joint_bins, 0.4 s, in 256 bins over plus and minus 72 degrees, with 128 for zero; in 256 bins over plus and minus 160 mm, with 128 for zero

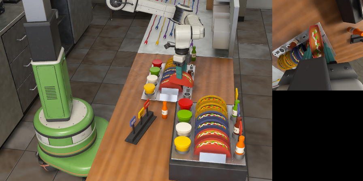R joints -5 72 83 99 -73 -100 -60, 648 -334 973, 1 0 -100, -53 -85 0, 37. Torso joints 459. Base. Camera 440 -1820 1917, -1 82 -57, 100 -2 -4

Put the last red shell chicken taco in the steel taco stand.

125 123 140 140 133 134 88 100 128 128 128 128
